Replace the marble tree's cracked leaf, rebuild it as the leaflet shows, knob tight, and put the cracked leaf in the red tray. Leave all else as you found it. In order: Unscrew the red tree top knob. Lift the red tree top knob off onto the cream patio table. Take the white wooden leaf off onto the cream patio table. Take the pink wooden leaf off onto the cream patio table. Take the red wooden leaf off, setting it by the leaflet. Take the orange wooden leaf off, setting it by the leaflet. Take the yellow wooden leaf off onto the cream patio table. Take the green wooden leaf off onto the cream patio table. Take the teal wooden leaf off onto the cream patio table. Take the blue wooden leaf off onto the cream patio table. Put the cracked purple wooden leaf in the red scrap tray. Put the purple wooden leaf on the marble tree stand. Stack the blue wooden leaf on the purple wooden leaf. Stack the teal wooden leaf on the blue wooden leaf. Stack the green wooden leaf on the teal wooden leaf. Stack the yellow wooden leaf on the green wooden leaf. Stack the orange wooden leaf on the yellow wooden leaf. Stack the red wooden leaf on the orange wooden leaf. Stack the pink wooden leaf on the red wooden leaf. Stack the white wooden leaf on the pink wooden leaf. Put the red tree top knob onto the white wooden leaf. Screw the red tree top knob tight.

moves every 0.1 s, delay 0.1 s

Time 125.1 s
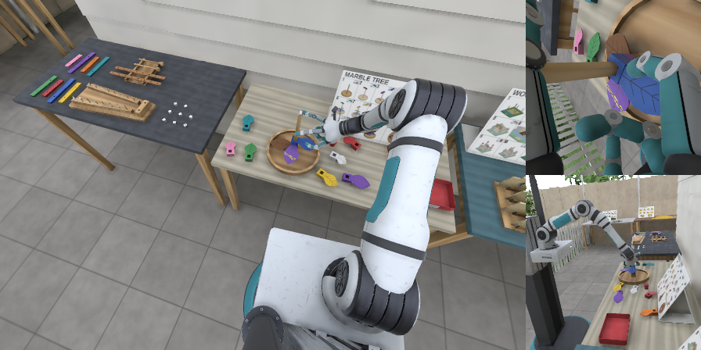C561 R550693406425562524530564429093t500393639i535488647m488483593r478530647l403468640e577576328

hold
hold
hold
R500500499
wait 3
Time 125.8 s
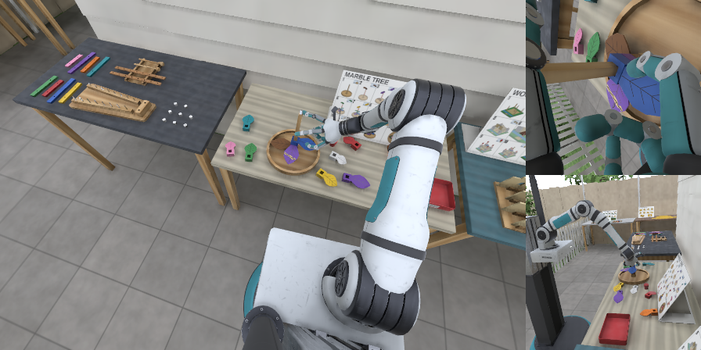C561 R550693406425562524530564429093t500393639i535488647m488483593r478530647l403468640e577577328

R494503501
R488508503
R484512504
R484512504
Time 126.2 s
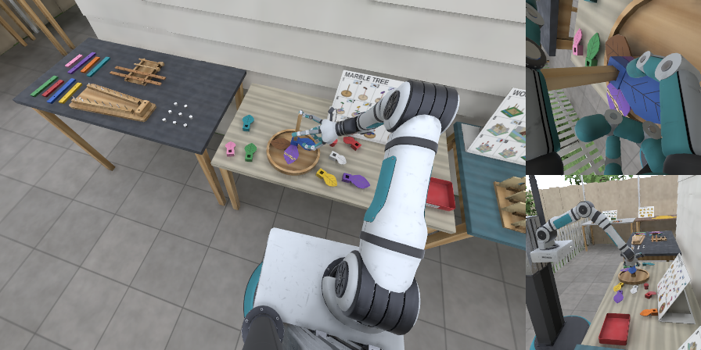C561 R547696407425562523530564429093t500393639i535488647m488483593r478530647l403468640e575578329

R484512504
R486512503
R489511503
R492509502
